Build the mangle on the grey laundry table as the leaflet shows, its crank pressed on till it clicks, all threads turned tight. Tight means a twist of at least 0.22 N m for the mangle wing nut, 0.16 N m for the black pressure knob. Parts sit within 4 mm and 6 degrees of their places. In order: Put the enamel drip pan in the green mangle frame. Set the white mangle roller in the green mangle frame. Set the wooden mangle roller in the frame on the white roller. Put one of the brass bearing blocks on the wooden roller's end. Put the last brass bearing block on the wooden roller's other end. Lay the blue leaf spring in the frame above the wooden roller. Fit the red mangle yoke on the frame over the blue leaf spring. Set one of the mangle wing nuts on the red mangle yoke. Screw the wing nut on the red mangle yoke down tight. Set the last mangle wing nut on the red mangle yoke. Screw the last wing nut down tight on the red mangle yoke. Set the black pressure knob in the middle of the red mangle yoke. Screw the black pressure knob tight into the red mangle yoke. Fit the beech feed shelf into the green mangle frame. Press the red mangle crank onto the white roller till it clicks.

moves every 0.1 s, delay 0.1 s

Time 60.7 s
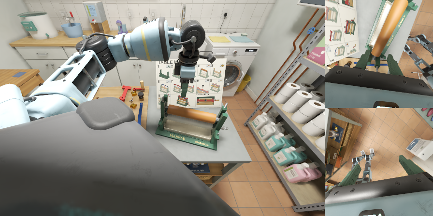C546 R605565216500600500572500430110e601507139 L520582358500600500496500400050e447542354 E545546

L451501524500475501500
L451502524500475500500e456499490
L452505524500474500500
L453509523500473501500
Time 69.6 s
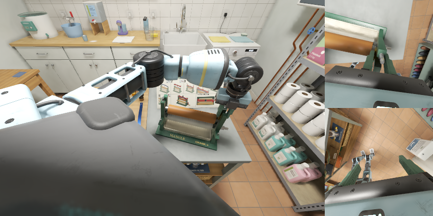C546 R605565216500600500572500430110e601507139 L567603341501600501596499472027e490549344 E545546

L500478500
L496466502
L491459505500500500515
L482465512500503500500
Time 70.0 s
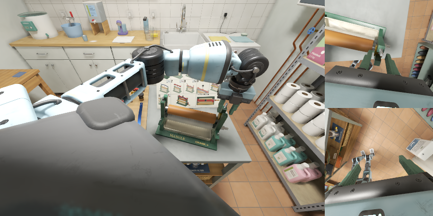C546 R605565216500600500572500430110e601507139 L567594342501600501596499472038e489545345 E545546

L473476518500506500500
L465490525500508500500e466493514
L460499528500509500500
L457504530499510501500
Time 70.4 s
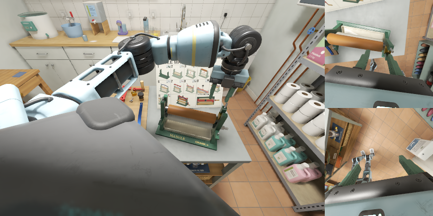C546 R605565216500600500572500430110e601507139 L556583349501600501593499464050e478540349 E545546

L456505530499510501500
L456506531500510500500
L456505530500509500500
L455505530500509500500
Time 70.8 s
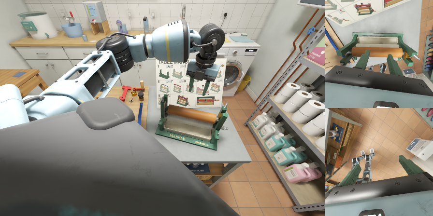C546 R605565216500600500572500430110e601507139 L537585362501600500587499451050e460541353 E545546

L456506530500510500500
L457507531500510501500
L457508531500510501500
L457509530500511500500e468501496
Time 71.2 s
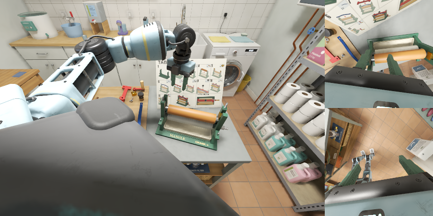C546 R605565216500600500572500430110e601507139 L517588375501600500579499439050e443544354 E545546

L456511530500512500500e470501495
L457512530501512500500e472503494
L458514530501512500500
L458516529500510500500
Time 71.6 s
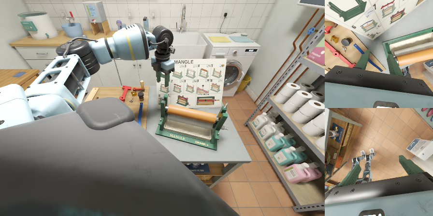C546 R605565216500600500572500430110e601507139 L498593388501600500567500426050e430545351 E545546

L458516529500507500500
L458518529500506500500
L459520529500507500500
L459522528501507500500
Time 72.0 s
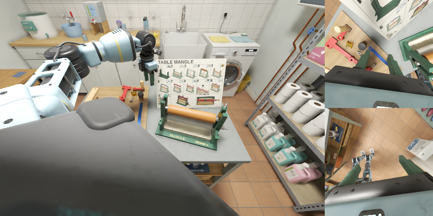C546 R605565216500600500572500430110e601507139 L479600401501600500557499418050e422547349 E545546

L461522528501507500500
L462523527501507501500
L465523524500507501500
L470521521500506500500
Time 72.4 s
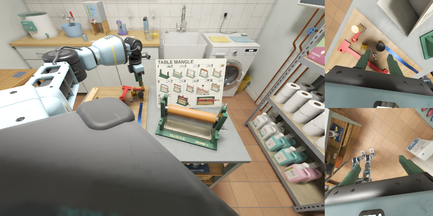C546 R605565216500600500572500430110e601507139 L462610413500600500548500412050e420550348 E545546

L476517517501505500500
L482512512501504500500
L489508508
L495505504500501500500
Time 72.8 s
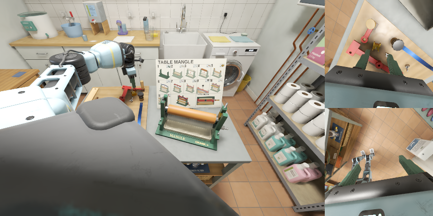C546 R605565216500600500572500430110e601507139 L451617420500600500541500409050e422553349 E545546

hold
hold
L500499500
hold
